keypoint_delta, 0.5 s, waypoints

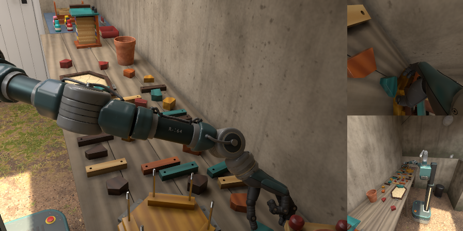R 256 560 442, 8 83 -55, 99 0 15, 59, tips 15 9 125, 24 83 125, 6 83 125, -10 41 66, -21 39 60. Base. Camera 625, 3 52 85, 100 -5 0

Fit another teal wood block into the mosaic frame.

R497539505498499498506499501t500501500i500500500r500500500l500500500 B500500500
